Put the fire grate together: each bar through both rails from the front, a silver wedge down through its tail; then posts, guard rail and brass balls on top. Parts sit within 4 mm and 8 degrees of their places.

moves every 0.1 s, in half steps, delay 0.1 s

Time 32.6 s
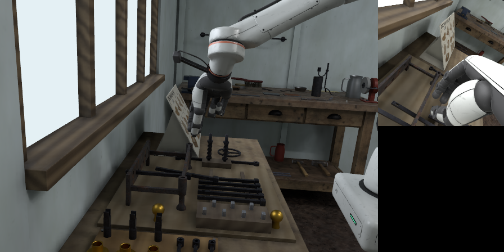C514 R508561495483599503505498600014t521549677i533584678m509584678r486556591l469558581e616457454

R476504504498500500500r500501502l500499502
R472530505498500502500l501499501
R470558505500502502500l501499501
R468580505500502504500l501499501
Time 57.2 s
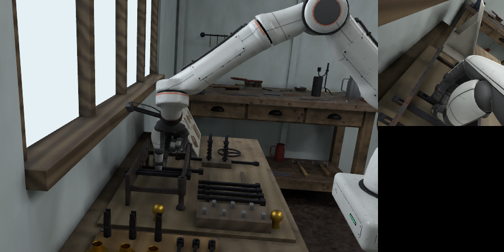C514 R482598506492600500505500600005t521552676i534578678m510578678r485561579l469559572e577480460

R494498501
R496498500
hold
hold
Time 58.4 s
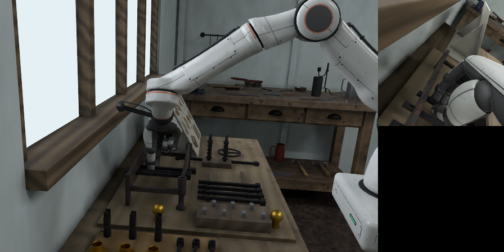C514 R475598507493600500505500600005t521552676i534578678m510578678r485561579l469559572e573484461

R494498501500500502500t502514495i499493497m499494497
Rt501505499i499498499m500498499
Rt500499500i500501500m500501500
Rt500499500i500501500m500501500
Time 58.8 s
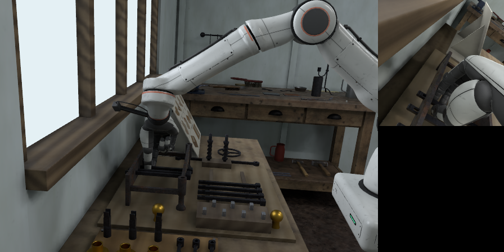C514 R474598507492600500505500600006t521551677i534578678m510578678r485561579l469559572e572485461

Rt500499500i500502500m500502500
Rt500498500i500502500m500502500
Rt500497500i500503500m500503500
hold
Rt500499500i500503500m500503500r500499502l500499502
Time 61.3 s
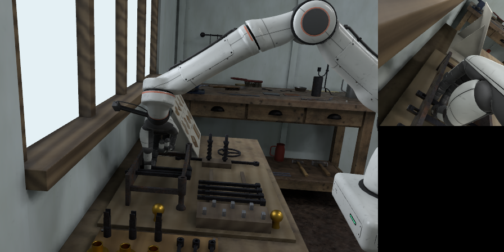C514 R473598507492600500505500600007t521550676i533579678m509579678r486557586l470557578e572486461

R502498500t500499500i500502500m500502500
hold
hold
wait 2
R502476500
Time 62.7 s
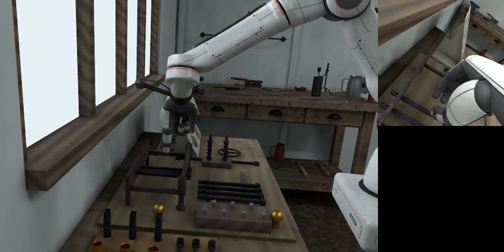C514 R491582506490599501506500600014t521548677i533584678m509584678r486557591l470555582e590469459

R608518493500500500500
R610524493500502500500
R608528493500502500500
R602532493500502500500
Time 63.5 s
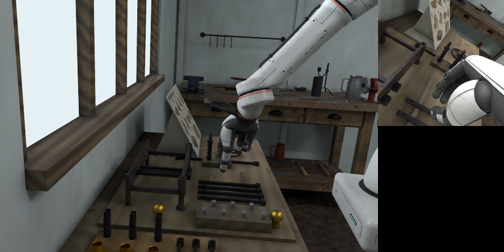C514 R536594503487599501507499600014t521548677i533584678m509584678r486557594l470555584e617457456

R542528498500502500500
R518514500
R506504499
hold
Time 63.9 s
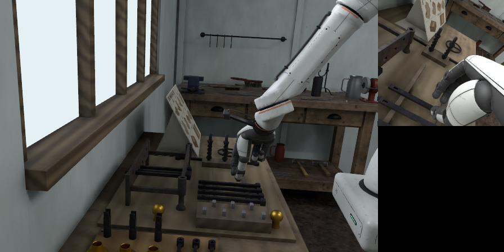C514 R546600502486599502507499600014t522548677i533584678m509584678r486557594l470555584e620456456

hold
hold
hold
R500500500
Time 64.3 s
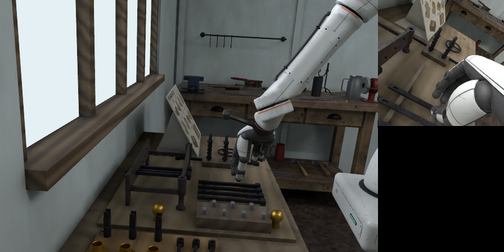C514 R546600502486599502507499600014t522548677i533584678m509584678r486557594l470555584e620456456

hold
R500500500
hold
hold
R502516500
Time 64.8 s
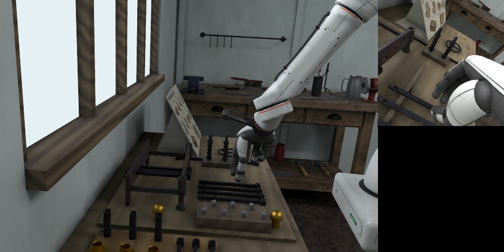C514 R545600502486599502507499600014t522548677i533584678m509584678r486557594l470555584e619457456

R502530502
R500534502
R500530500
R502518500
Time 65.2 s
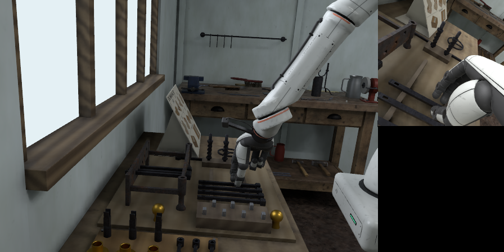C514 R545606502487599502507499600014t522548677i533584678m509584678r486557594l470555584e614458457

R502504500
hold
Rt500503500i500498500m500498500
Rt500505500i500496500m500495500
Rt500505500
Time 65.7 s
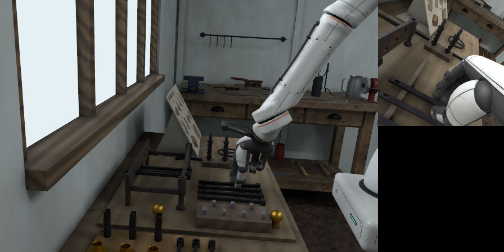C514 R545608502486599502507499600013t522549677i533584678m509584678r486557594l470555584e612459457

Rt500499500i500496500m500495500
Ri500496500m499500500
Rt500505499i500499500m500498499
Rt501515496i499498499m500496498r500500497l501500498
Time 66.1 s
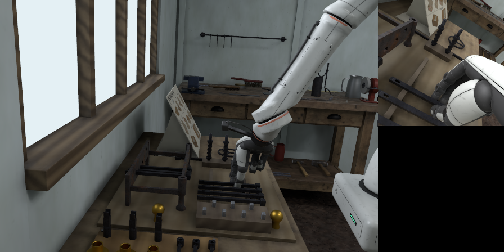C514 R545608502486599502507499600009t522549677i534579678m509579678r486557594l470555584e612459457

Rt502522493i499495497m500492496r500500496l501501496
Rt502521493i498492497m499491496r500500496
Ri498491496m499490495r500500496l501501496
Rr500500496l501501497
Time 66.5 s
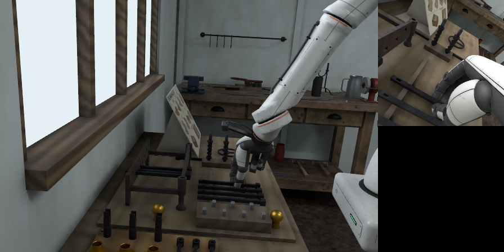C514 R545608502486599502507499600005t522554676i534580678m509580678r486557590l470556581e612459457

Rr500501496l500501497
Ri499491497r500501496l500501497
R502496500
R502484502r499501496l500501497
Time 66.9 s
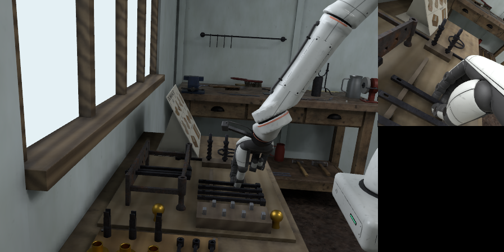C514 R545608502486599502507499600005t522554676i533580677m509579678r486558585l470558577e612459457

R498470504
R492462517500498500500r499501497l500501497
R485460530500496500500
R478466538500496500500r500502498
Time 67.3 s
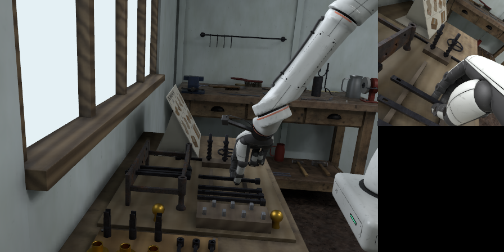C514 R545603503487599502507499600005t522554676i534580678m509579678r486559581l469559573e616457457

R474476537502496500500
R474488525
R477494510
R486496501
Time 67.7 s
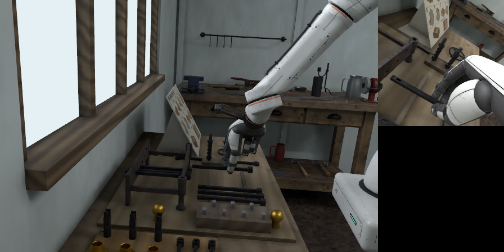C514 R539598511487599501504499600005t522554676i534580678m509579678r486560579l469559572e617457458

R496498498500500502500
hold
hold
R500498500500500502500
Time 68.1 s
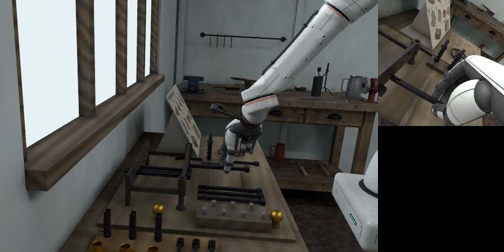C514 R537598511487599501504499600005t522554676i534580678m509579678r486560579l469559572e615458458

hold
R498498502502500502500
R496498502
R494498501
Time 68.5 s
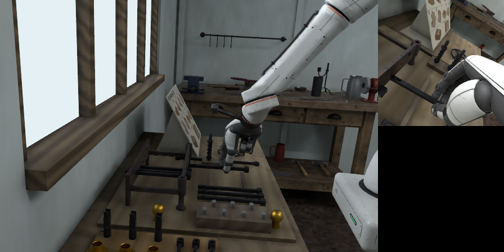C514 R537598511485599502504498600005t522554676i534580678m509579678r486560579l469559572e615458458

R494498501
hold
R500498500
hold
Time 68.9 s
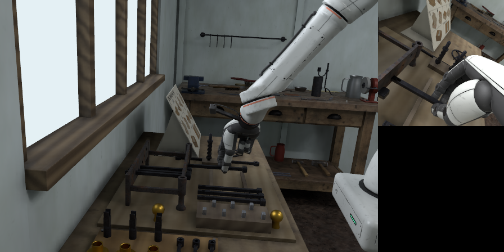C514 R535598511485599502504498600005t522554676i534580678m509579678r486560579l469559572e614458459

hold
R482498502
R462498502
R446498504
R436498505
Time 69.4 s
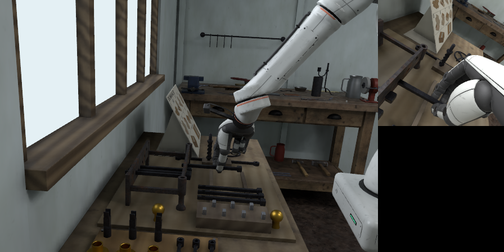C514 R530598511486599502504498600005t522554676i534580678m509579678r486560579l469559572e611459459

R430496505
R434498505
R446498504
R462498502t501514496i498493498m499492497
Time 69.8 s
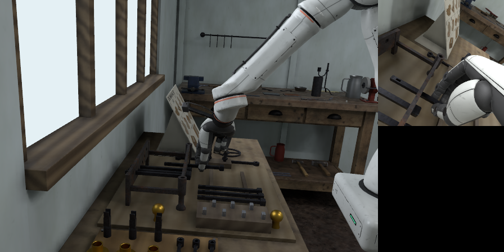C514 R515598512486599502504498600005t522554676i534580678m509579678r486560579l469559572e601463461

R480496502t500505499i499498499m500497499
Rt500499500i500501500m500501500
hold
Rt500499500i500502500m500502500
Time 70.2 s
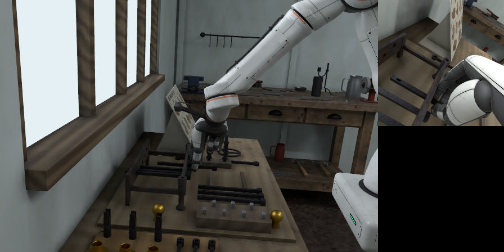C514 R511598513486599502504498600008t522552677i534581678m509581678r486560579l469559572e597465461

Rt500498500i500502500m500502500
Ri500503500m500503500
Ri500501500
Rt500499500r500500504l501498505
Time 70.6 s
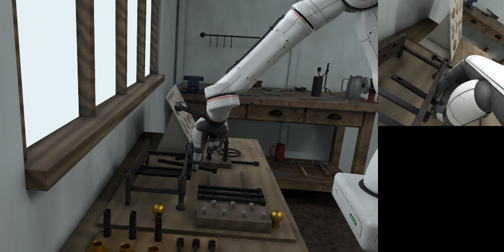C514 R511598513485599502504498600013t522550677i534584678m509583678r486560579l469559572e598465461

Rr500498505l500498504
Rr500497510l501497508
Ri500501500r500499506
Rr500501505l500500504
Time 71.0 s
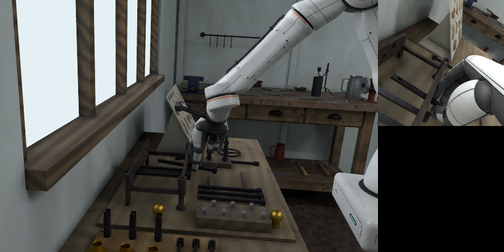C514 R511598513485599502504498600013t522549677i534584678m509584678r486558588l469556579e598465461

Rr500500503l500500503
Rt500499500r500500503
Rl501500502
Rr500499502
Rl501500501
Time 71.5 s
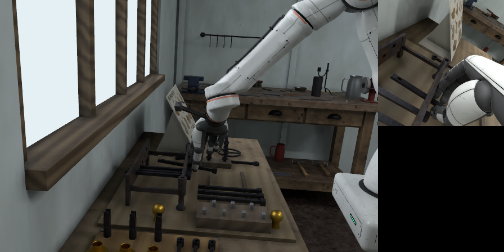C514 R511598513485599502504498600014t521549677i534584678m509584678r486558593l470556584e598465461

hold
hold
R502478500
R502454500
R502426500
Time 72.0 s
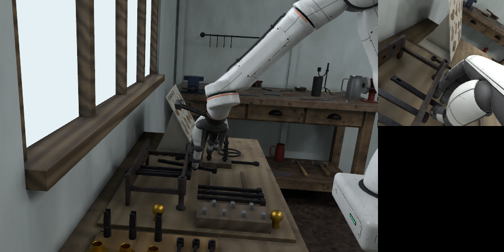C514 R511595513485599503504498600015t521548677i534584678m509584678r486557594l470556584e599464461

R502410500498500502500
R500398500
R498396500498502502500
R492402501
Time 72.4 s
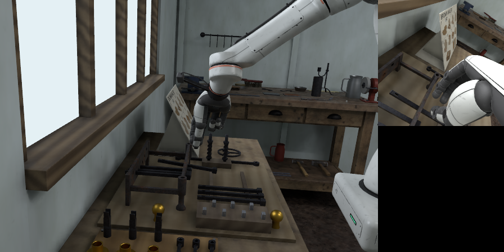C514 R511575513484599502504499600015t521548677i534584678m509584678r486557594l470556584e609460459

R488416501
R484444502500500500500
R478470502
R474504505500502502500
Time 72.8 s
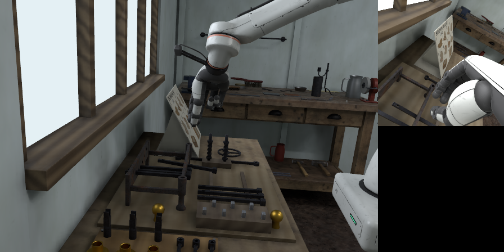C514 R508560513483599502505499600015t521548677i534584678m509584678r486557594l470556584e615458457

R472530505
R470558503
R468580503500500502500
R470594503500500504500
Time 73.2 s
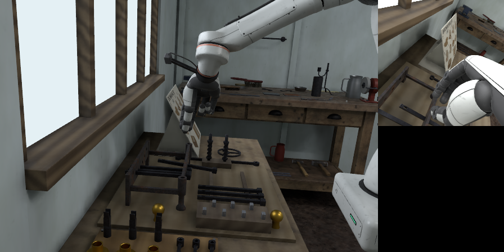C514 R501569514483598502506499600015t521548677i534584678m509584678r486557594l470556584e607460459

R474596503500502504500
R484588502500502504500
R492576499
R498558498
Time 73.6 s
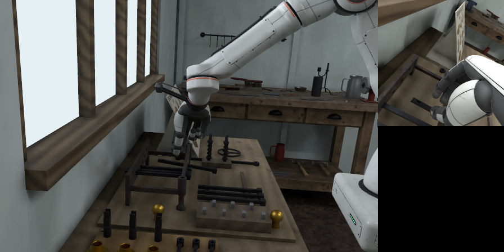C514 R496589514481598502507499600015t521548677i534585678m509584678r486557594l470556584e594467461

R500542500500500502500
R502522500
hold
hold
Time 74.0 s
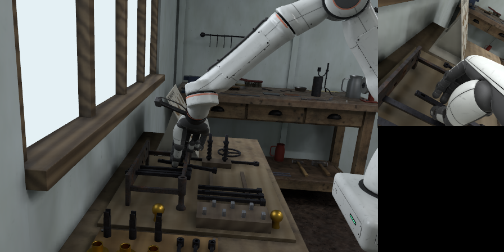C514 R495597514480598502507499600015t521548677i534585678m509584678r486557594l470556584e589470462

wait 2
Rt500506500i500496500m500495500
hold
Rt500503500i500496500m500494500
Rt500502499i499500500m500499499
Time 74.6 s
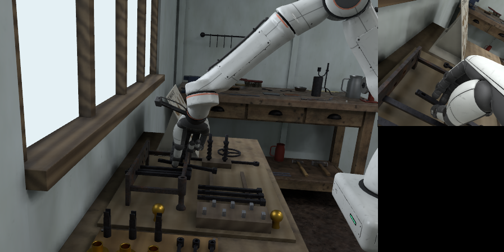C514 R495597514480598502507499600008t522552677i534582678m509581678r486557594l470556584e589470462

Rt501509497i499497499m499496498r500500498l500500499
Rt501517494i499494497m499494496r500500496l500500496
Rt502521493i499491497m499490496r500500496l501501496
Rr500500496l501501496
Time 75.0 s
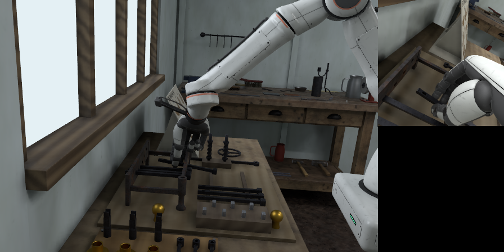C514 R495597514480598502507499600006t522553676i533581678m509580678r486557592l470556583e589470462

R494498501500500496500r500500496l501501496
R482502502499502486500r500500496
R470502501498502482500r500501496l500501497
R460504502497502486500r500501496l500501497
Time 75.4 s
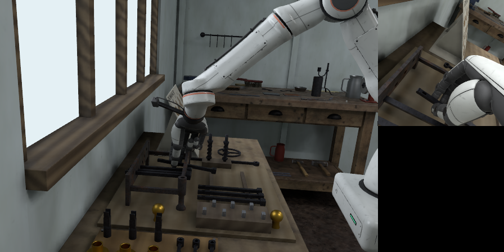C514 R494597514485599502508499600005t522554676i534581678m509579678r486557586l470557578e587472463

R458502502497500492500
R462500502500500498500m499490495r499501497l500501497
R474496501
R488496501
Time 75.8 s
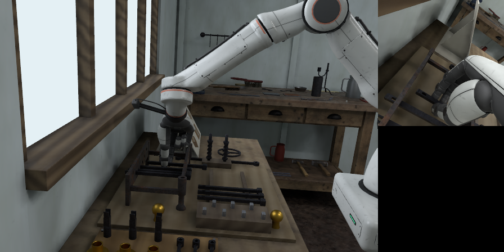C514 R485598515492600500508500600005t521554676i534580678m509580678r486558582l470558574e578479464

Rr500502498l500501499
hold
hold
R500500498500498498500
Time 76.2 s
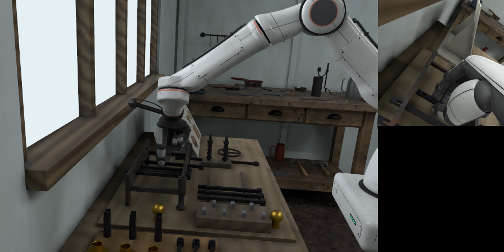C514 R484598515492600501508500600005t521554676i534580678m508580678r486560580l469560572e578480464

R498500498500496496500
R496498498
R496498500
R494498501
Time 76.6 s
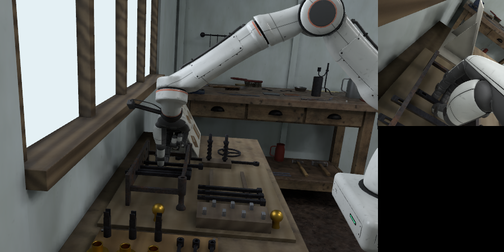C514 R483598514494600500506500600005t521554676i534580678m508580678r486560580l469560572e577481464

R494498501
hold
hold
R504498500
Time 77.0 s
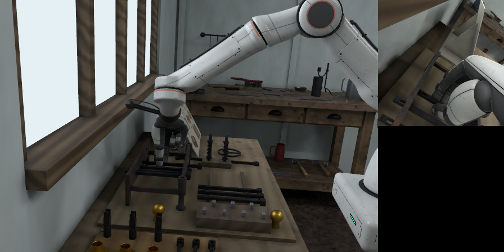C514 R482598515494600500507500600005t521554676i533580678m508580678r486560580l469560572e576481464

R510498499
R510498499
R506496499
hold
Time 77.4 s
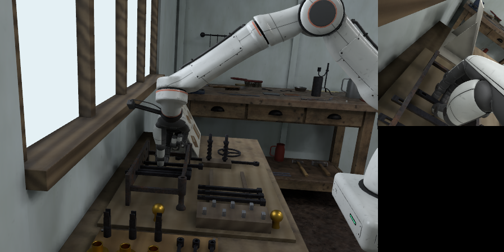C514 R483598514493600500507500600005t521554676i533580678m508580678r486560580l469560572e577480464

hold
hold
R500498500500500498500
R498498500
R496498500t502518494r499501499
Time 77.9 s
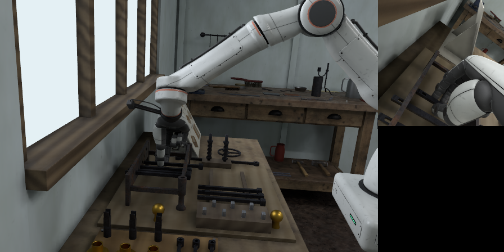C514 R483598514494600500506500600005t521554676i533580678m508580678r486560580l469560572e577481464

R496498500
R496498500
R498498500
hold
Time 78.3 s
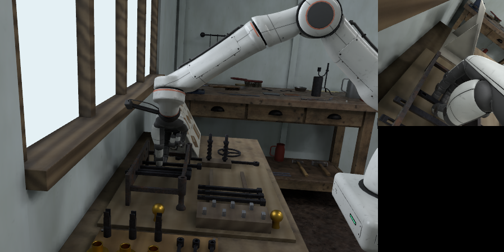C514 R482598515494600500506500600005t521554676i533580678m508580678r485561579l469560572e576482464

R500498500
hold
R500498500
R492498501
R480498502
R472498503
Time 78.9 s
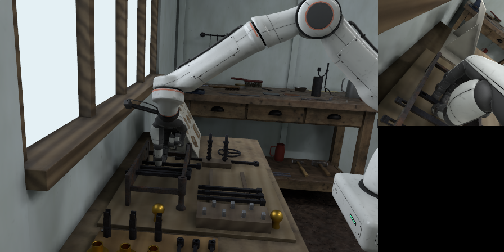C514 R481598515494600500506500600005t521554676i533580678m508580678r485561579l469560572e575482464

R472498503
R482498502
R490498501
R494498501
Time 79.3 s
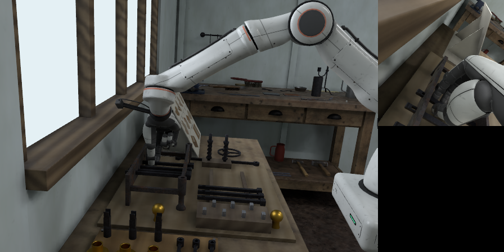C514 R475598515495600500507500600005t521554676i533580678m508580678r485561579l469560572e572486464

R496498500t502514496i499494498m500492496
Rt501505499i500498499m500497499
Rt500499500i500501500m500501500
Ri500502500m500502500
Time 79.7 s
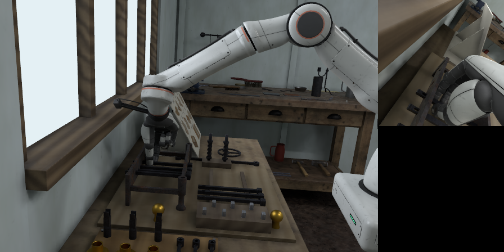C514 R474598515495600500507500600006t521553677i534580677m509580678r485561579l469560572e571487464

Rt500499500i500502500m500502500
Rt500498500i500503500m500502500
Rm500502500
Ri500501500
Rt501498500m500502500r500500504l501497504
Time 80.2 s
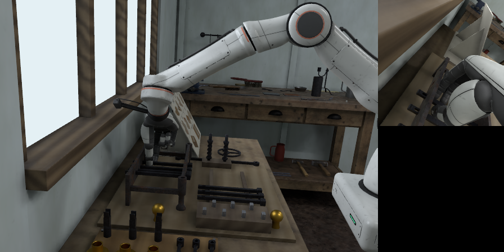C514 R474598515494600500507500600013t520550677i534584678m509583678r485561579l469560572e571487464

Rr500498505l500498504
Rr501497509l500497508
Rr501499506l500499505
Rr500501505l501501504
